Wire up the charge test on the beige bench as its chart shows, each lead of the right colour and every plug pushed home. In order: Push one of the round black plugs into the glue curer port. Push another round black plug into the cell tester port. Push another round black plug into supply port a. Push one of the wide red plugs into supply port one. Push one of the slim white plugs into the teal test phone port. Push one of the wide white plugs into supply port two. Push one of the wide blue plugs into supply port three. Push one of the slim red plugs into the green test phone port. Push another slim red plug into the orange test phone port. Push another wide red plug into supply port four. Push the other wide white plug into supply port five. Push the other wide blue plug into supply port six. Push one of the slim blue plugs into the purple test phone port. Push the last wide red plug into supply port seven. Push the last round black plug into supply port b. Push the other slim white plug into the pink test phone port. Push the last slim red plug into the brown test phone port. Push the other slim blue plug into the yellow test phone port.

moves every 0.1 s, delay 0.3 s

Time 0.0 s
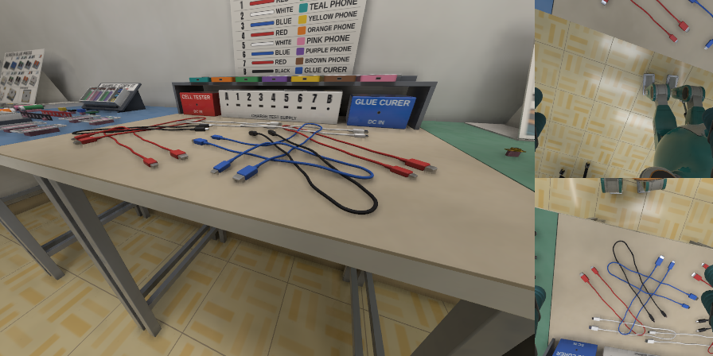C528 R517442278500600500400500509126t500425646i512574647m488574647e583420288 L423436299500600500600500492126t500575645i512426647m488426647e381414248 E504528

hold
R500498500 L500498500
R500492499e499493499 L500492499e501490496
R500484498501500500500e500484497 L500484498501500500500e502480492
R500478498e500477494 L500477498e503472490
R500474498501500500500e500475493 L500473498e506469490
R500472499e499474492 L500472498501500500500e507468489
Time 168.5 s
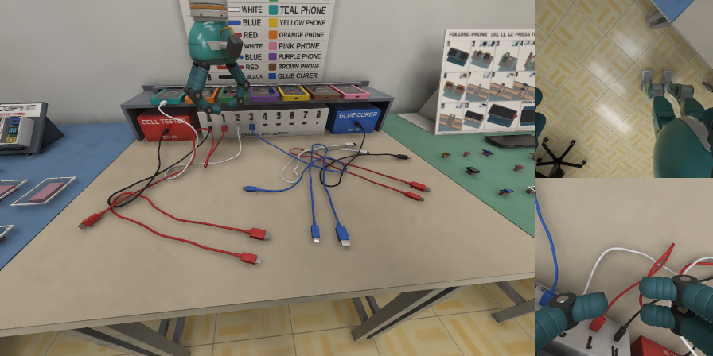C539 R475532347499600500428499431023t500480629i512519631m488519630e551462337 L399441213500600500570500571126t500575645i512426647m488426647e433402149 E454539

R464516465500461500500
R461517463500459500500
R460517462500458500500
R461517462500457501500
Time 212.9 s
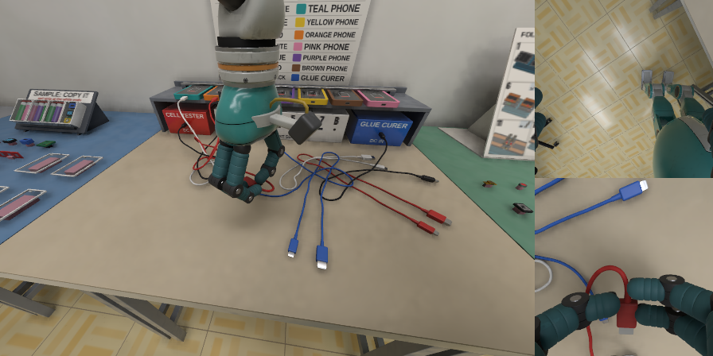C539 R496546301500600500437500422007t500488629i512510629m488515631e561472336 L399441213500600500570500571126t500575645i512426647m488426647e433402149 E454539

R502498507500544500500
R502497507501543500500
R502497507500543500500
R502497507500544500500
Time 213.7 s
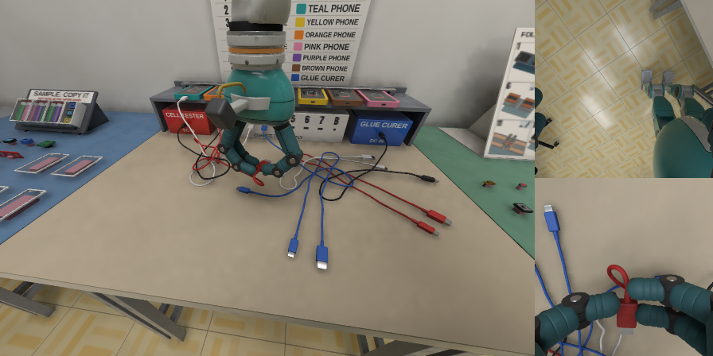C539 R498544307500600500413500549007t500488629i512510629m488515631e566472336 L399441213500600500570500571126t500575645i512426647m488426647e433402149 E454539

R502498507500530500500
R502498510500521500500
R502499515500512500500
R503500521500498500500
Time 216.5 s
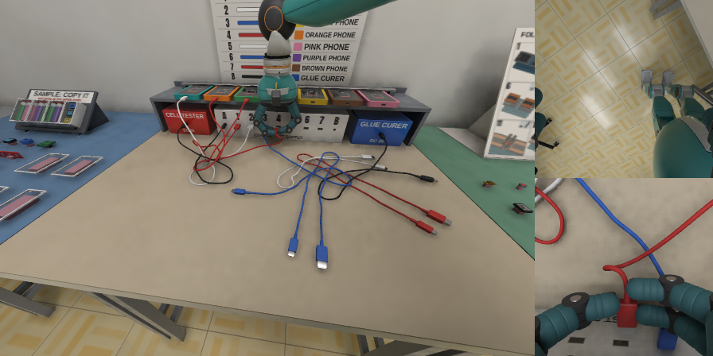C539 R508554363503600504400503503007t500488629i512510629m488515631e573473335 L399441213500600500570500571126t500575645i512426647m488426647e433402148 E454539

hold
R501501502501501500500
R502501505502502501500
R503501506502502501500
R503501505502502500500
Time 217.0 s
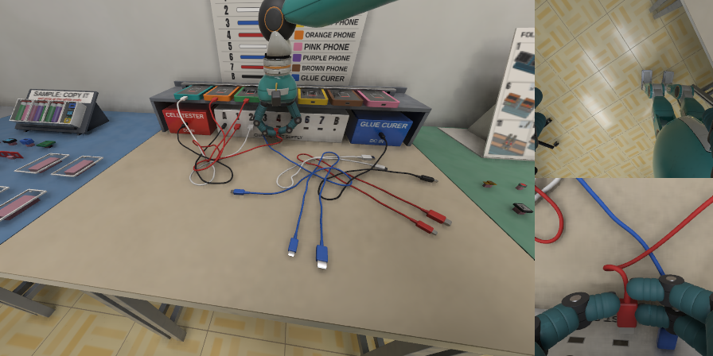C539 R508554363503600504400503503007t500488629i512510629m488515631e573473335 L399441213500600500570500571126t500575645i512426647m488426647e433402149 E454539

R502501503501502500500
hold
hold
hold
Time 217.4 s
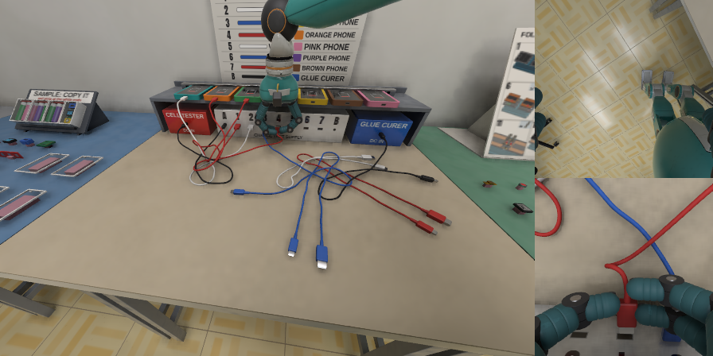C539 R509554365503600507400502506007t500488629i512510629m488515631e574473335 L399441213500600500570500571126t500575645i512426647m488426647e433402149 E454539

hold
R500499501500499500500
R501499502
R501500503
R500501503
R500501503
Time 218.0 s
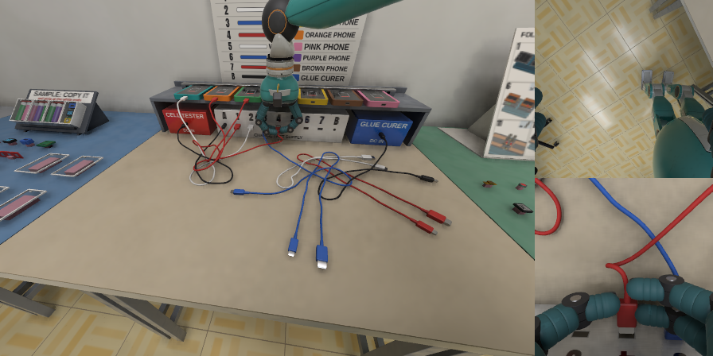C539 R509554366502600507400502507007t500488629i512510629m488515631e574473335 L399441213500600500570500571126t500575645i512426647m488426647e433402149 E454539

R500501504
R500501505
R501500506t500513492i500491495m500486493
R501500507t500514490i500490494m500485492
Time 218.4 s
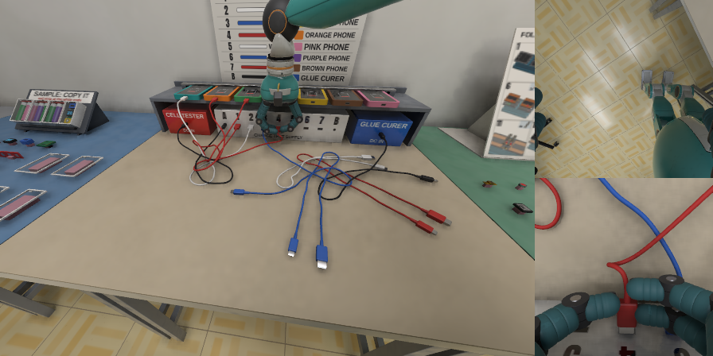C539 R509554367502600507400502506007t500488629i512510629m488515631e574473335 L399441213500600500570500571126t500575645i512426647m488426647e433402149 E454539

R501500508t500516489i500489493m500484491
R501500509
R501500510501500500500
hold
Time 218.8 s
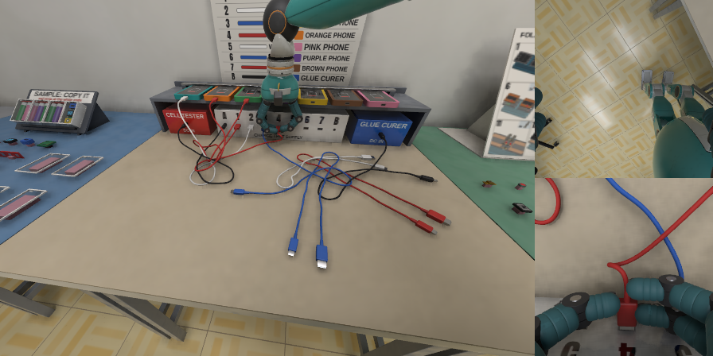C539 R509554368502600506400502506007t500488629i512510629m488515631e573473335 L399441213500600500570500571126t500575645i512426647m488426647e433402149 E454539

R501500507
hold
hold
R501500503t500514490i500490494m500485492
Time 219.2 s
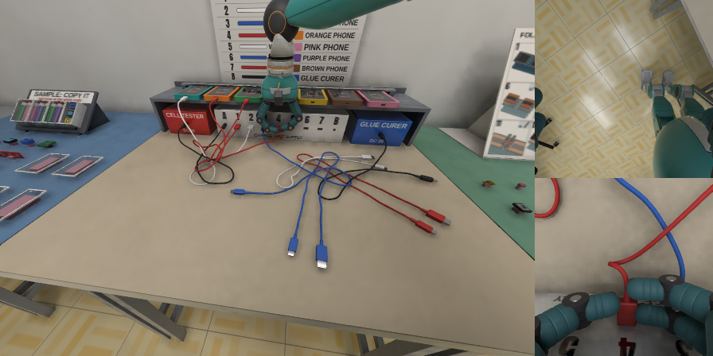C539 R509554370502600507400502506007t500489629i512510629m488515631e573474335 L399441213500600500570500571126t500575645i512426647m488426647e433402149 E454539

R500500501t500506495i500497497m500492495
R500500500500500500500t500496500i500505501m500500499
R500498500t500493500i500508501m500503499
R501492499t500492502i500508502
R500484497t500494501
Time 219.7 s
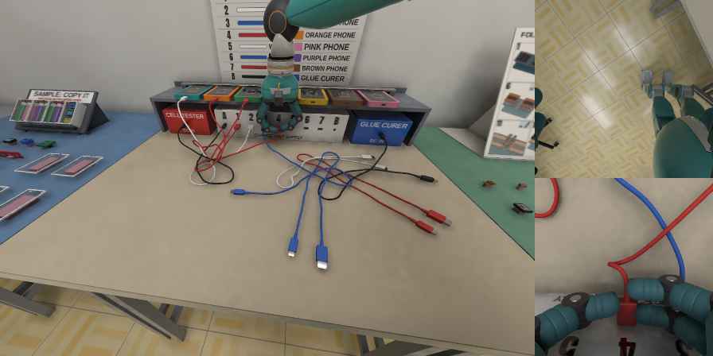C539 R509554369502600507400502506008t500488629i512510629m488515631e573473335 L399441213500600500570500571126t500575645i512426647m488426647e433402148 E454539

R499474491t500495500i500504500m500503500e505483500
R499466486
R499462484t500499500i500502500
R501465483499502500500
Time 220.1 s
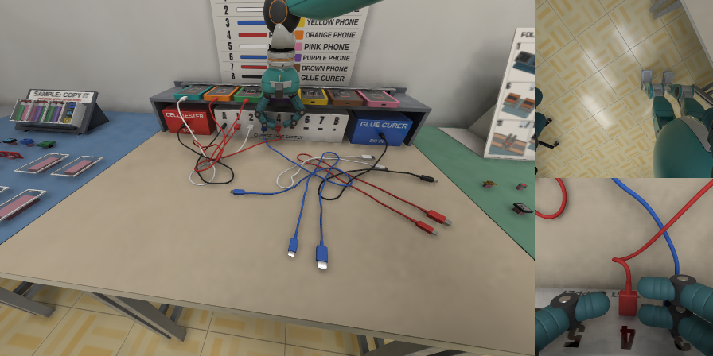C539 R509550368502600507400502506021t500480630i512518631m488518630e574472335 L399441213500600500570500571126t500575645i512426647m488426647e433402149 E454539

R506471484499506500500
R512478486499510500500
R518487488499515500500
R525495490499520500500
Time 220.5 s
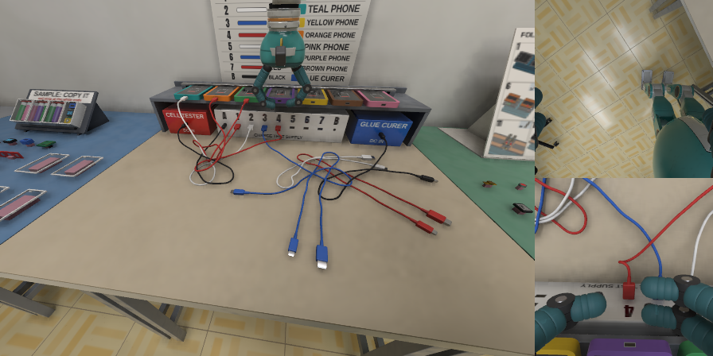C539 R509534361502600507400501508025t500479630i512520631m488520630e578463334 L399441213500600500570500571126t500575645i512426647m488426647e433402149 E454539

R534503489499527500500
R542508487499533501500
R547515486498536501500
R550520485498538502500
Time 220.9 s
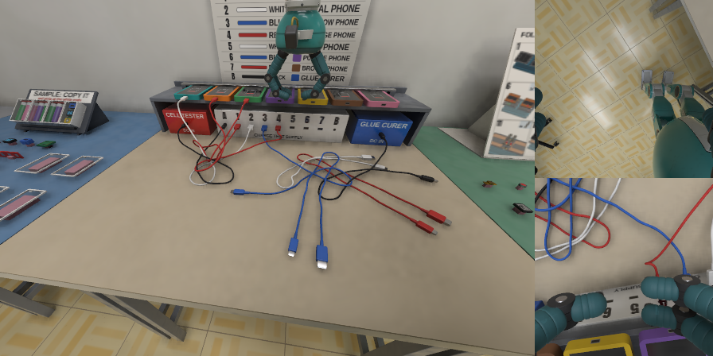C539 R519529356503600505406501534025t500479630i512520631m488520630e586458331 L399441213500600500570500571126t500575645i512426647m488426647e433402149 E454539

R551522486499539502500
R550522488499539502500
R548521492499537502500
R545519496500534501500
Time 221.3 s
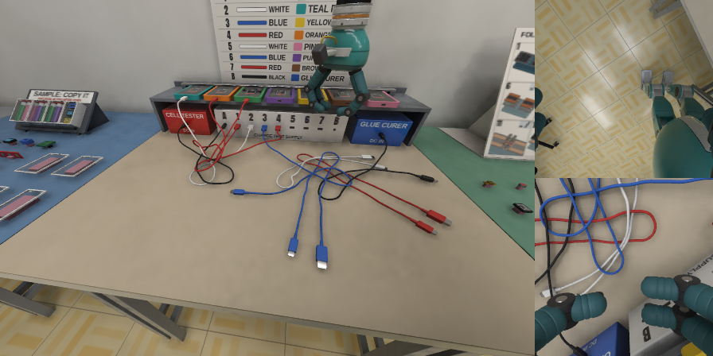C539 R539537349503600502438500578025t500479630i512520631m488520630e600451322 L399441213500600500570500571126t500575645i512426647m488426647e433402149 E454539

R537516500500528501500
R528515501500522501500
R517513502500513500500
R508511501500506500500
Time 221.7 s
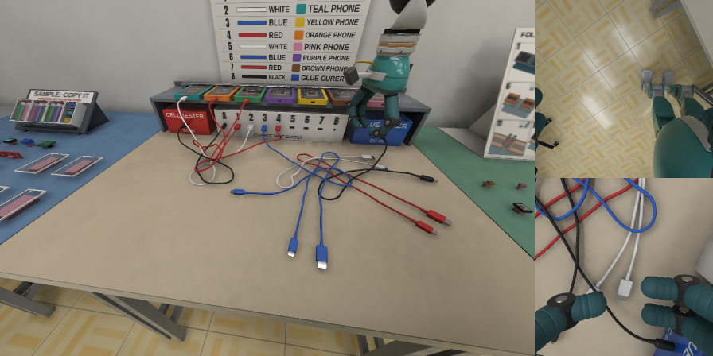C539 R560545346501600500487500599025t500479630i512520631m488520630e609442313 L399441213500600500570500571126t500575645i512426647m488426647e433402149 E454539

R503507500
hold
hold
hold
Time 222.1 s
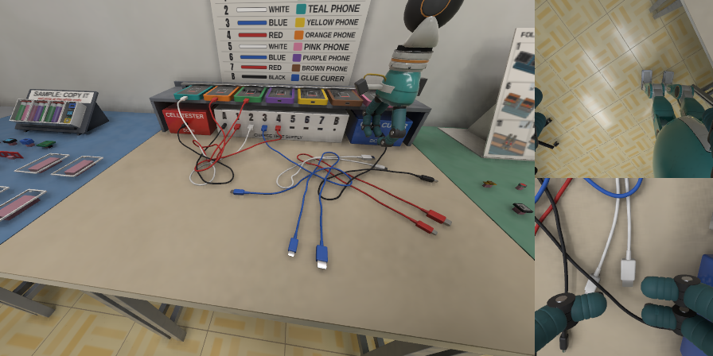C539 R566551346500600500504500600025t500479630i512520631m488520630e610441312 L399441213500600500570500571126t500575645i512426647m488426647e433402148 E454539

R496506502500500500500t500502500i500499500m500499500
R493514503500501500500t500505498i500496499m500497499
R491521504500502500500t500502499i500499499m500499499
R491524505500502500500t500505498i500496499m500496499
R494521503t500500501i500499501m500498501
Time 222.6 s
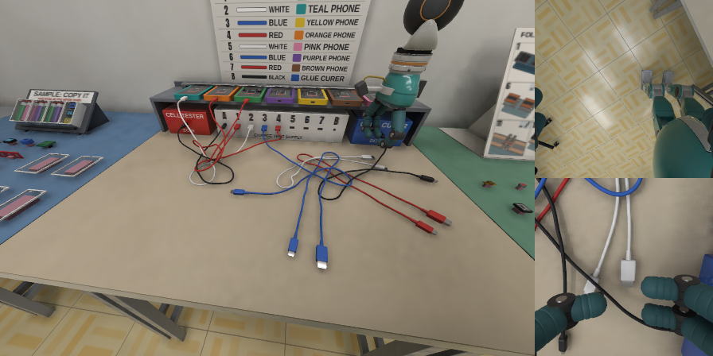C539 R566552347500600500504500600024t500479630i512520631m488520630e610443313 L399441213500600500570500571126t500575645i512426647m488426647e433402149 E454539

R498515501t500501500i500498500m500498500
R499508501t500498501i500501501m500501501
R500502502i500500501m500500501
R500500502i500501500
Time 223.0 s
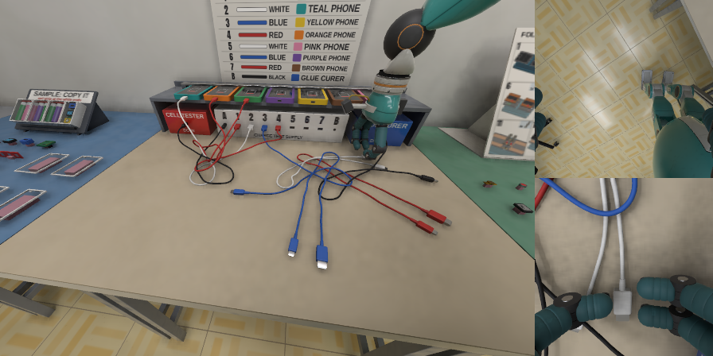C540 R562561348500600500507500600017t500483628i512517630m488517630e607451317 L399441213500600500570500571126t500575645i512426647m488426647e433402148 E454539

hold
R500500501
R500501501
R500503500
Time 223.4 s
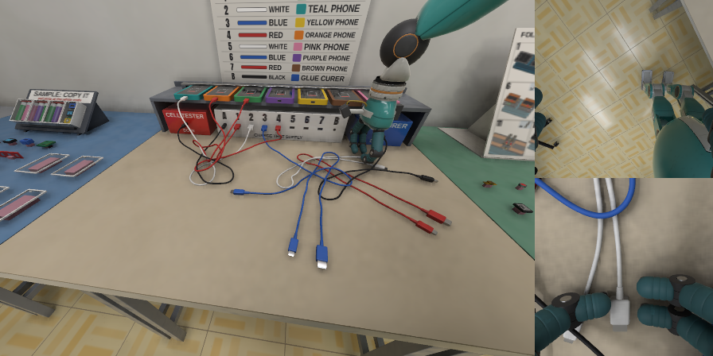C539 R562563349500600500507500600019t500482629i512517631m488517631e607452318 L399441213500600500570500571126t500575645i512426647m488426647e433402148 E454539

R500505499i500499500
R500504500
hold
Rm500501500
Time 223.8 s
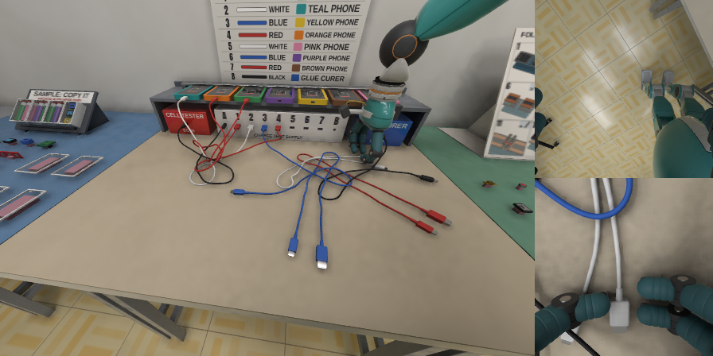C539 R562564349500600500506500600019t500481629i512518630m488517631e607453319 L399441213500600500570500571126t500575645i512426647m488426647e433402149 E454539

hold
Rm500499500
Rt500503499i500498499m500498499
Rt500505498i500496499m500496499
Rt500506497i500495498m500495498
R500500500
Rt500501500i500500501m500499500
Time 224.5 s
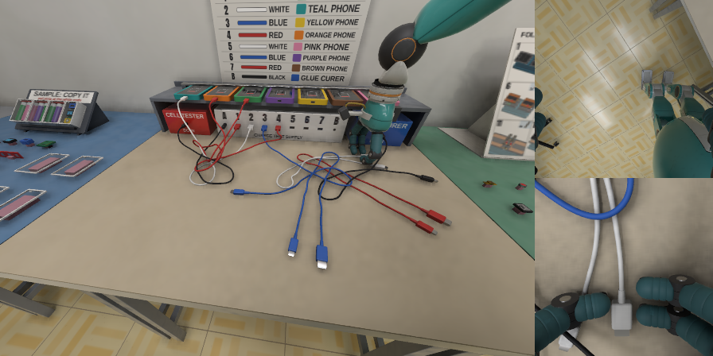C539 R562564349500600500506500600018t500482629i512517630m488516630e606453319 L399441213500600500570500571126t500575645i512426647m488426647e433402149 E454539

Rt500500501
Rt500499501
Rt500501500i500499500m500498500
Rt500507497i500495498m500493498
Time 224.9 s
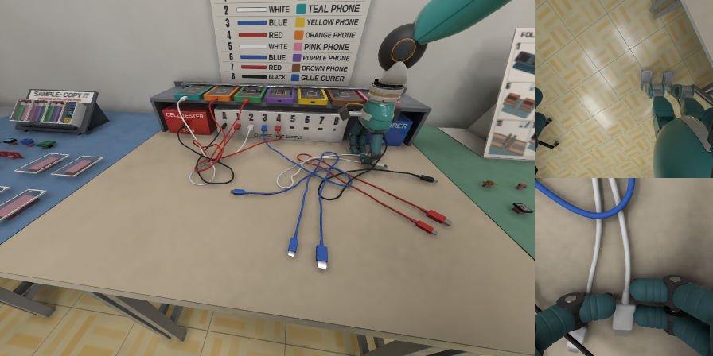C539 R562565349500600500506500600011t500486627i512513629m488514630e606453319 L399441213500600500570500571126t500575645i512426647m488426647e433402149 E454539

Rt500513493i500490495m500489495
Rt500515491i500488494m500486493
Rt500515491
Rm500485492
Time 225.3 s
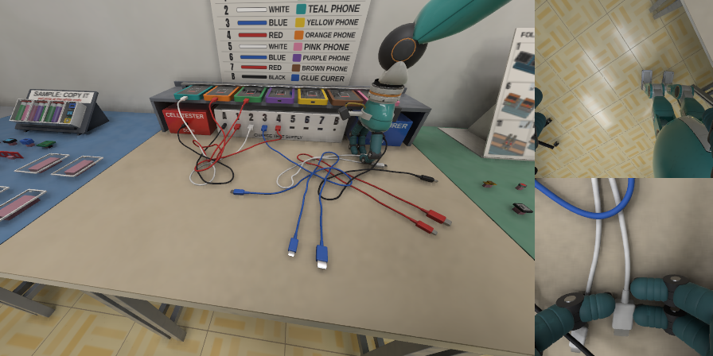C539 R562565349500600500506500600010t500486628i512512630m488514630e606453319 L399441213500600500570500571126t500575645i512426647m488426647e433402149 E454539

R500500500t500516490i500490494
R500496500m500484492
R500492500
R500486500
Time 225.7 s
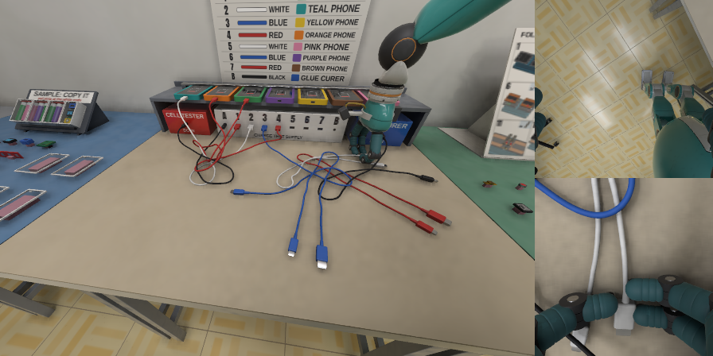C539 R562564349500600500506500600008t500487629i512509629m488514630e606453319 L399441213500600500570500571126t500575645i512426647m488426647e433402149 E454539

R500481500
R500480500
R500482499
R500485500
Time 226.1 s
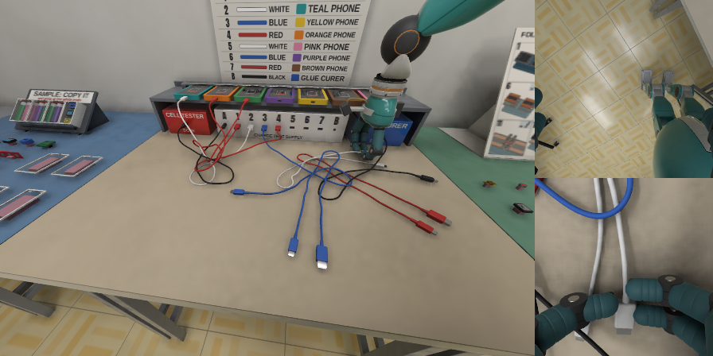C539 R562561349500600500506500600007t500487629i512509629m488514631e607451318 L399441213500600500570500571126t500575645i512426647m488426647e433402149 E454539

R500489500
hold
R500499500
R500500500
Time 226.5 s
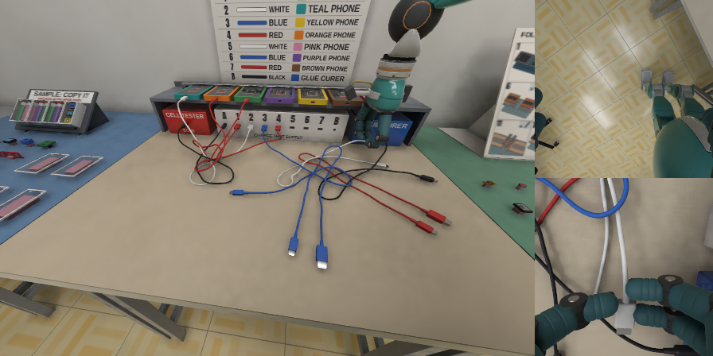C539 R562553349500600500507500600007t500487629i512509629m488514631e608446315 L399441213500600500570500571126t500575645i512426647m488426647e433402149 E454539

hold
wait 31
R498494500500499500500
R496489500500496500500
R489488500500487500500
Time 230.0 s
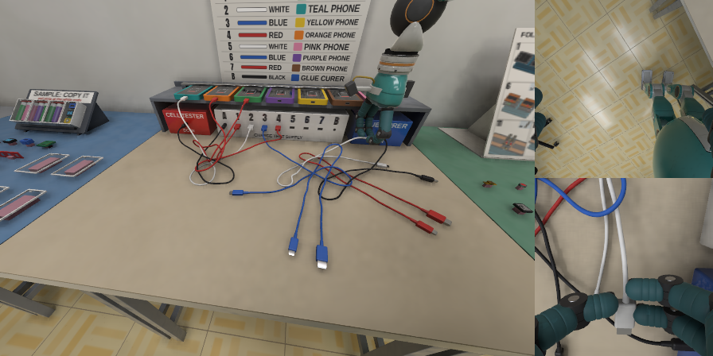C539 R562552349500600500506500600007t500487629i512509629m488514631e609445314 L399441213500600500570500571126t500575645i512426647m488426647e433402149 E454539

R480489499500478500500
R472490498500470500500
R466490499500463500500
R463488499500460499500
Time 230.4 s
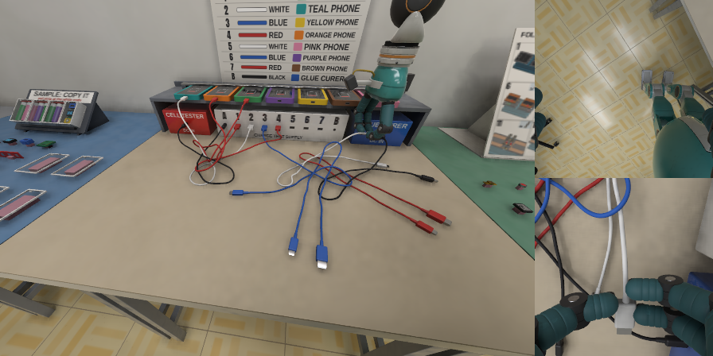C539 R560548349500600500497500600007t500487629i512509629m488514631e609444314 L399441213500600500570500571126t500575645i512426647m488426647e433402149 E454539

R462485499500461499500e484511516
R460481500501461499500e481509515
R459478502502461498500
R462478502503463498500
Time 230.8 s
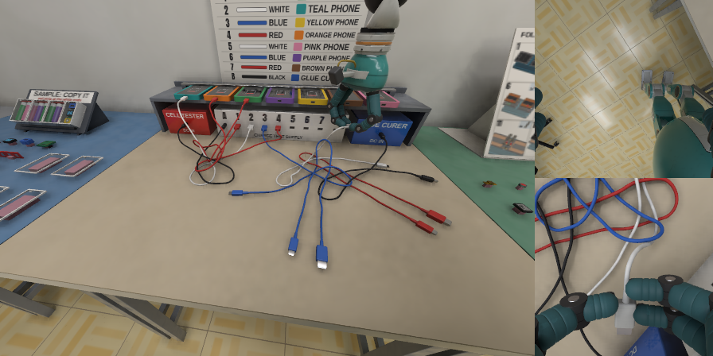C539 R546543349500600500448500585007t500487629i512509629m488514631e605449319 L399441213500600500570500571126t500575645i512426647m488426647e433402149 E454539

R466482502503467499500
R472487502503473499500
R478495503502479499500
R484507506501485500500
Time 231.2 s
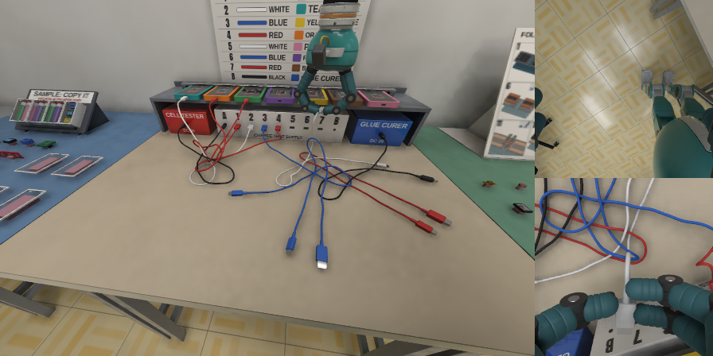C539 R530535349502600503412500548007t500487629i512509629m488514631e596453326 L399441213500600500570500571126t500575645i512426647m488426647e433402149 E454539

R489518512501489501500
R495531517501493500500
R500539520501497500500
R502538518
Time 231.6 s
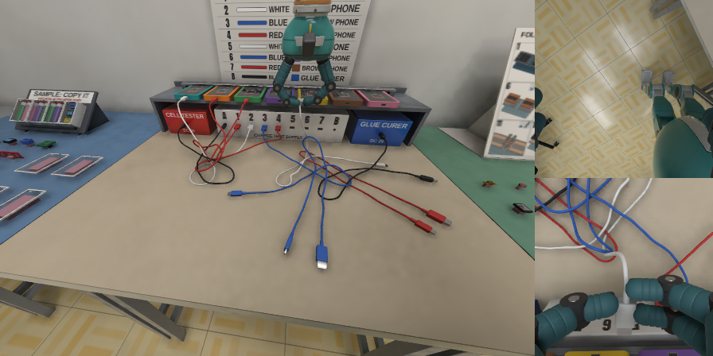C539 R518532351501600508401500510007t500487629i512509629m488514631e589457330 L399441213500600500570500571126t500575645i512426647m488426647e433402149 E454539

R502532515e492513503
R501524511
R501515508
R501508504
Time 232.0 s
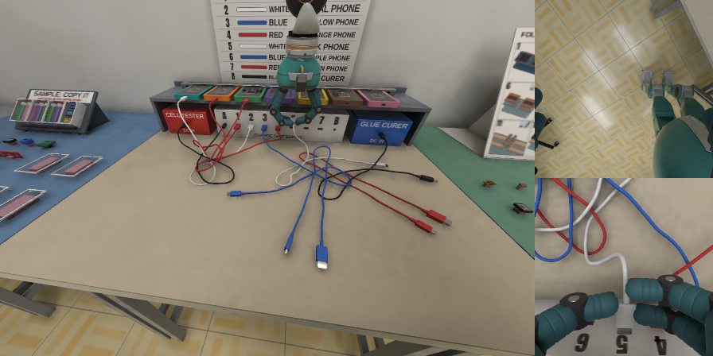C540 R518547359501600508400500504007t500487629i512509629m488514631e585465332 L399441213500600500570500571126t500575645i512426647m488426647e433402148 E454539

R501502501500500500500
R500500500
hold
hold
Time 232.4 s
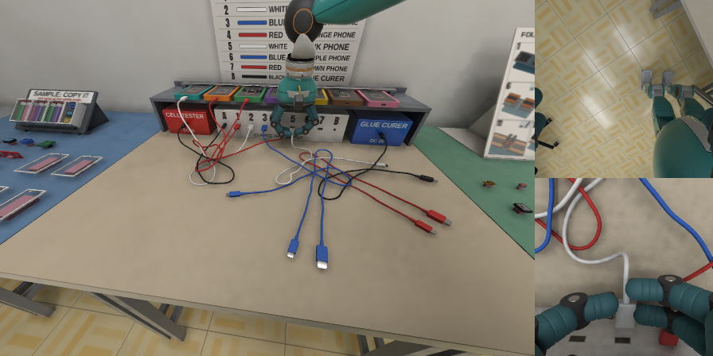C539 R518554363500600509400500504007t500487629i512509629m488514631e583468332 L399441213500600500570500571126t500575645i512426647m488426647e433402148 E454539

R501500503
R502501506501500501500
R501501505
hold
hold
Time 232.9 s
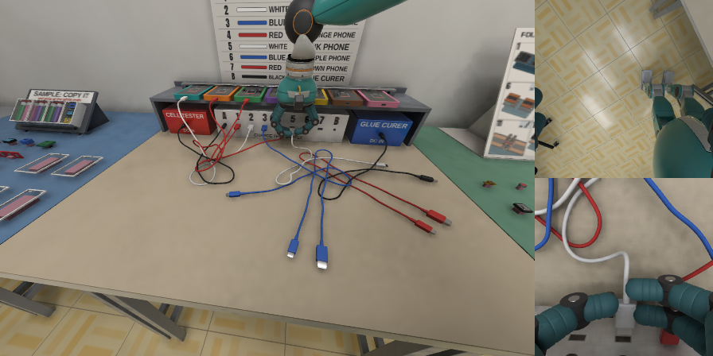C539 R518555364500600509400500504007t500487629i512509629m488514631e583468332 L399441213500600500570500571126t500575645i512426647m488426647e433402149 E454539

hold
R500500502500501500500
R500500503
R500500503
R500501504
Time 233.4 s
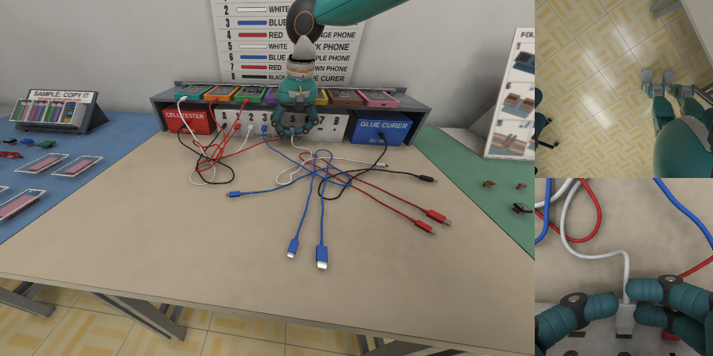C539 R518555364500600509400499504007t500487629i512509629m488514631e583468332 L399441213500600500570500571126t500575645i512426647m488426647e433402149 E454539

R500502504
R500501504
R501501505
R501500506
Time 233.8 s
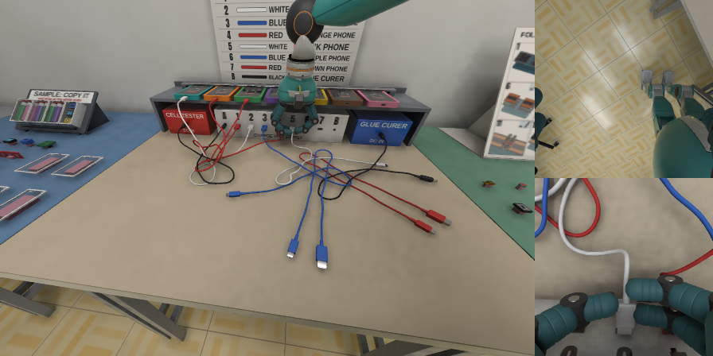C539 R519555366500600509400499504007t500487629i512509629m488514631e583469332 L399441213500600500570500571126t500575645i512426647m488426647e433402149 E454539

R501500508
R501500509
R501500510
R501500510
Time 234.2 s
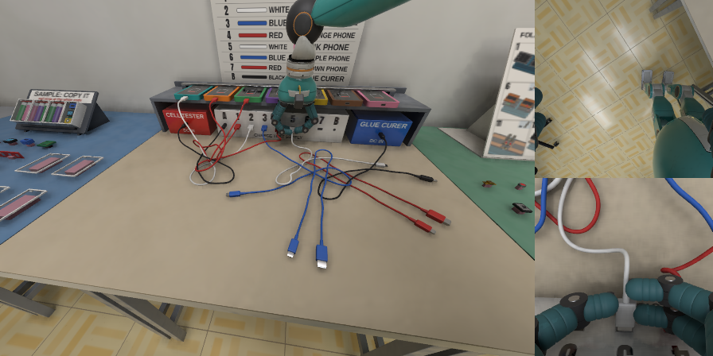C539 R519555367500600509400499504007t500487629i512509629m488514631e583469333 L399441213500600500570500571126t500575645i512426647m488426647e433402149 E454539

hold
hold
R500500504t500514491i500491495m500485492
R500500501t500506495i500498498m500492495
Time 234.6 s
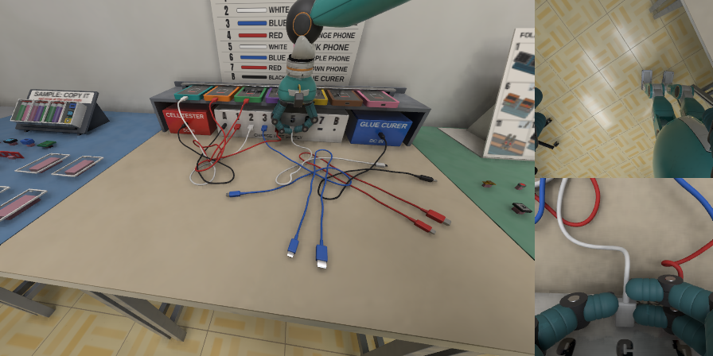C539 R519555368499600509400499504007t500487629i512509629m488514631e582469333 L399441213500600500570500571126t500575645i512426647m488426647e433402149 E454539

Rt500497500i500506501m500501499
R500499500t500494501i500508502m500504499
R500492499t500493501i500509502
R499482496m500504500
R499470490t500496500i500505500m500504500
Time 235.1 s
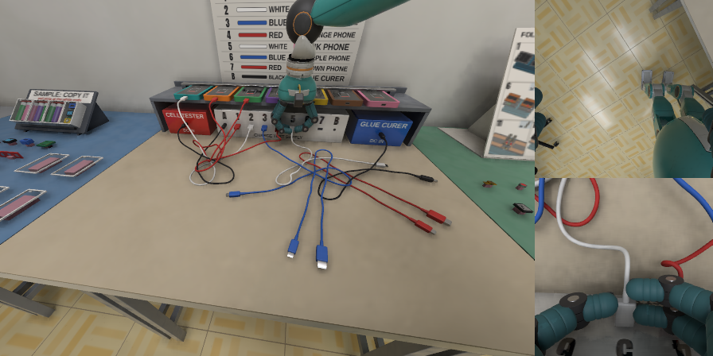C539 R519555368499600509400499504009t500487629i512510629m488514631e582469332 L399441213500600500570500571126t500575645i512426647m488426647e433402148 E454539

R498461484
R497458480499498500500
R497461479499494499500
R497471479499489499500
